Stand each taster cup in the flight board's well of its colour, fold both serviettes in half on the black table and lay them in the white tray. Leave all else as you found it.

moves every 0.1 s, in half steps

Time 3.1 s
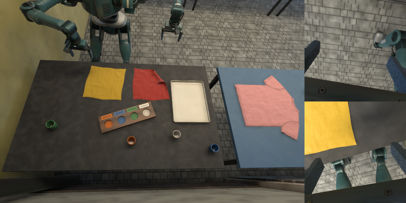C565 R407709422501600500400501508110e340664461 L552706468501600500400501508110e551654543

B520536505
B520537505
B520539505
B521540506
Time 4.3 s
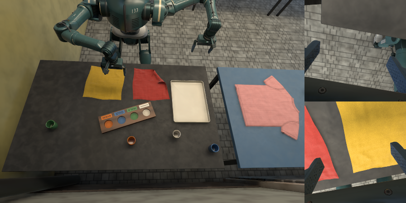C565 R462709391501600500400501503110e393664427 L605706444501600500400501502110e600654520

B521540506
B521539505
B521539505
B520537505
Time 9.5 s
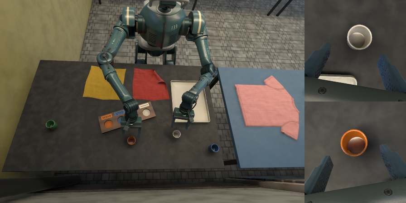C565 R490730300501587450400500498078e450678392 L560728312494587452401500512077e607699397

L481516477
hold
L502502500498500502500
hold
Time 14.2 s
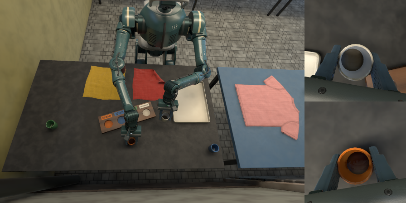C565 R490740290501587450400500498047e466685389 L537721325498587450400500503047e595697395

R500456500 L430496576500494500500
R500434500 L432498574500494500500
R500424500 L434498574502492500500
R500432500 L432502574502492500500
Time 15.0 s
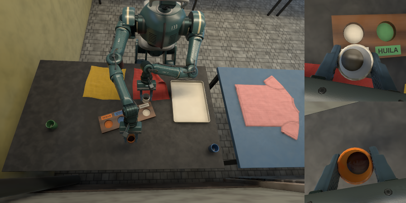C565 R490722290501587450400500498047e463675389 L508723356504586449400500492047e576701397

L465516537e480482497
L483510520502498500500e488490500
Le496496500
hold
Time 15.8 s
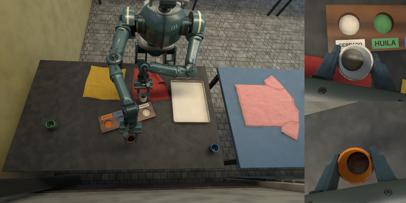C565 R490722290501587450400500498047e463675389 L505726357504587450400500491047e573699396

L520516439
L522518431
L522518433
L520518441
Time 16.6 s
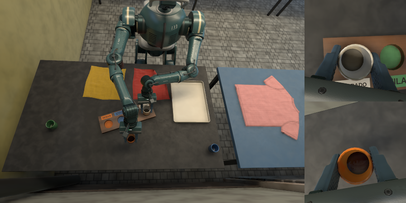C565 R490722290501587450400500498047e463675389 L511735338504587450400500491047e576700396

L500526500
L498524500e502506502
L500514502
hold
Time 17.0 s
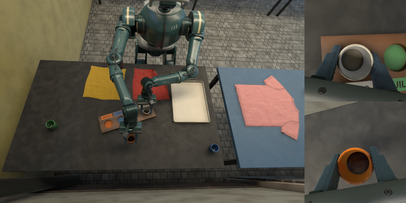C565 R490722290501587450400500498047e463675389 L511739338504587450400500491047e576701397

L500502500
hold
L500502500500500500517
hold
hold
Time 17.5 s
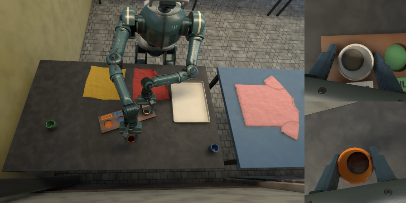C565 R490722290501587450400500498047e463675389 L511739338504587450400500491063e576701397

hold
R496500504 L500496500
R481498519 L500474500
R463498539 L502450498
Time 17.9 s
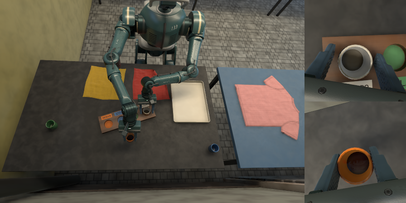C565 R487721293501587450400500498047e459675389 L512736338504587450400500491064e576700396

R446498558498498500500 L516432492498500500500
R438498570 L539432483496500500503
R432498576500496500500 L567454470494498498500
R432496578 L587484461492498498500e572494494
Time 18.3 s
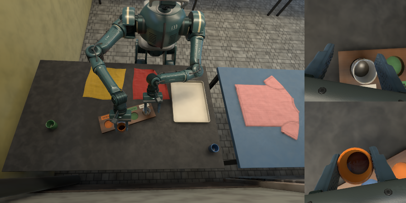C565 R474721308502586449400500496047e435674398 L522725334505585447400500491067e582696394

R432496576502498500500 L597498457492498500500
R432498576502496500500 L599498457492498500500
R432502576 L597500457492498500500
R430506576 L597500457490498498504
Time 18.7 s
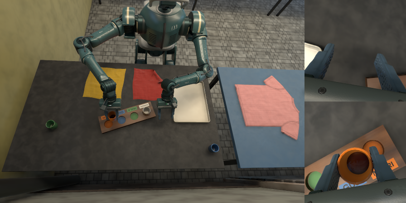C565 R459721324503586450400500494047e417674413 L543724325506581442401500489067e599697395

R434512572500496500500 L599500457490498498500
R438516568 L599498457490498500504e566498516
R450518555 L597498457492498500500e561494518
R465518539 L597498457492498498500e555492518
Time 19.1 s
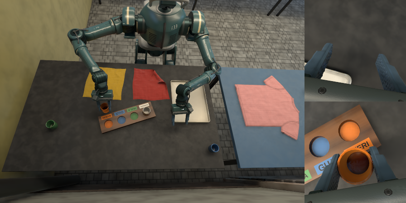C565 R447724337504586449400500493047e406675428 L564724316508577437401500488072e613696398

R481512519 L597500455490498498500
R494504506502500500500 L597500455490498500503
L599498457492498500500
L597498457492500500500
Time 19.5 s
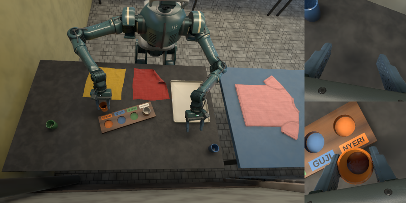C565 R446725338504587450400500493047e404676431 L585724306509573432401500487075e623696402

L597504457490500500500
L597510457490498498500
L593520459492498498500
L585526463492498500500e514500508
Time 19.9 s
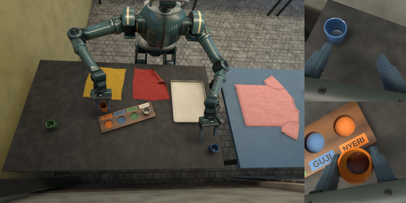C565 R446725338504587450400500493047e404676431 L605727298510569428401500486075e628697405

L569528472494498500500
L549522479496498500500
L524514489
L506506496498500500500
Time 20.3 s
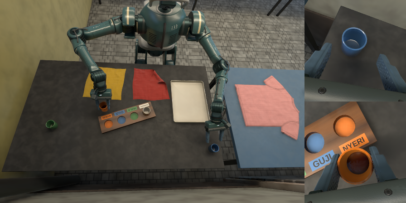C565 R446725338504587450400500493047e404676431 L614731294511567427401500486075e629697406

hold
hold
R505506480 L505510480
R511510456 L511522460
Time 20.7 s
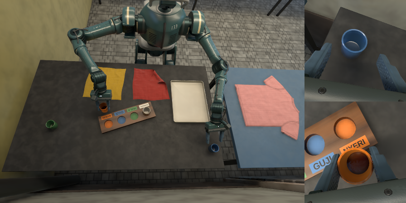C565 R446726336504587450400500493047e405676430 L615732291511567426401500486075e627697405

R518516437 L511532452
R520518431 L511532456500500500497
R520518433 L507530460500500500497
R518518441 L505526466
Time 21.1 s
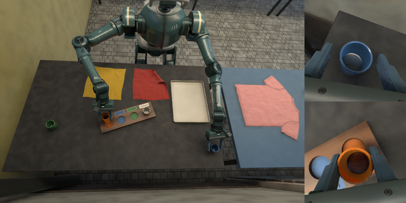C565 R450730321504587450400500493047e413678418 L617739282510567427401500486072e614695398

R511520458 L501518480
R505522478
R502524492e506504494
R500524498e502502498
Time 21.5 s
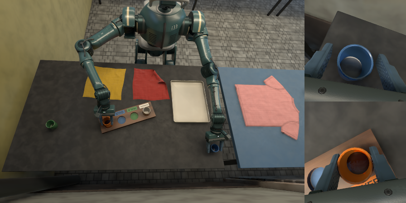C565 R452735317503587450400500493047e417679413 L617741281510567426401500486072e605693395

R500524498
R500524500
R502516500
hold
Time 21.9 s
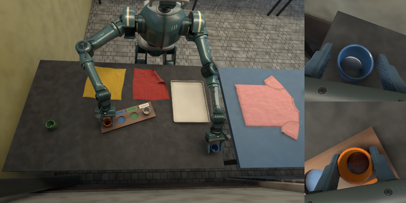C565 R452739317504586450400500493047e418681412 L617741281510567426401500486072e606693395

hold
L500500500500500500497
hold
L500500500500500500497
L500500500500500500497
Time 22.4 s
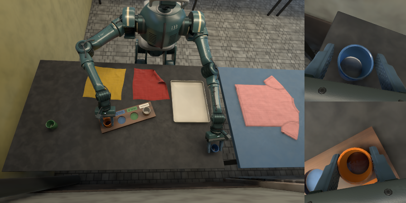C565 R452739317504586450400500493047e418681412 L617741281510567426401500486067e606693395

L500500500500500500497
L500502500500500500497
L500502500500500500497
L500500500500500500497
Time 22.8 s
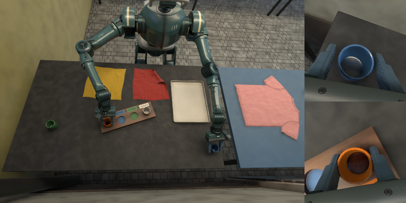C565 R452739317504587450400500493047e418681412 L617741281510567426401500486061e606693395

L500500500500500500497
L500500500500500500497
L500500500500500500497
L500500500500500500497
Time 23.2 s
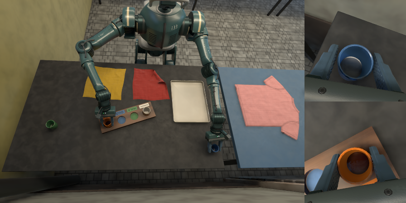C565 R452739317504587450400500493047e418681412 L617741281510567426401500486055e606693395

L500502500500500500497
L500500500500500500497
L500500500500500500497
L500500500500500500497
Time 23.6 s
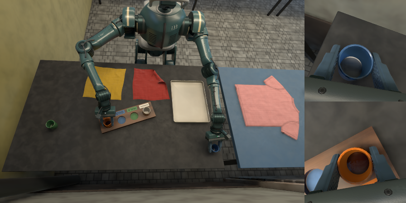C565 R452739317504587450400500493047e418681412 L617741281510567426401500486049e606694396

L500502500500500500497
hold
L500500500500500500497
hold
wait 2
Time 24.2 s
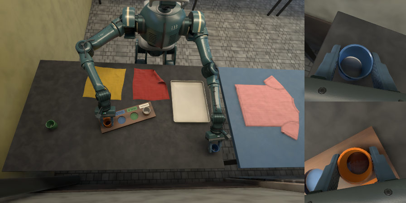C565 R452739317504587450400500493047e418681412 L617741281510567426401500486047e607694396

R498502500500498500518
hold
hold
hold
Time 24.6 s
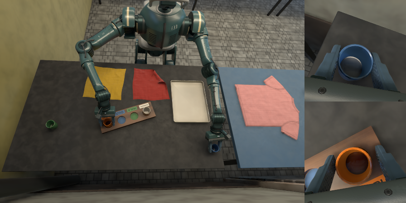C565 R451739317504587450400500492065e417681412 L617741281510567426401500486047e607694396

R502488500 L500488500
R502466500 L500462500
R500438500500500500503 L500432502
R500416500 L500408510
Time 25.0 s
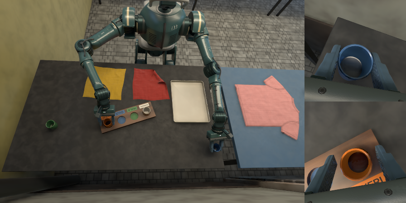C565 R452732317504587450400500492068e417678413 L617733281510567426401500486047e611692396

R500418500500500500510 L501412524
R500438500 L501440548e581498534
R500458498 L500466566e589506547
R500474500 L499478582e588510555
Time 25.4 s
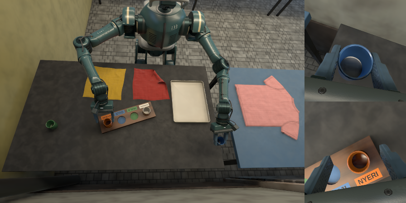C565 R452718317504587450400500492078e417673413 L617719290511567426401500486047e627691403

R502488500 L499476596e586508563
R500498500 L499478608
L499480610
L499490610
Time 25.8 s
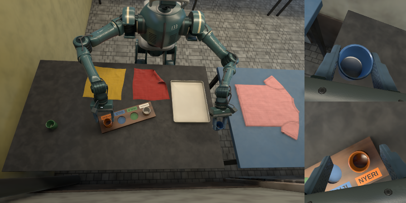C565 R452717317504587450400500492078e417673413 L617714312511566426401500486047e644692418

L499502608502500500500
L499512596
L500518574
L499516546
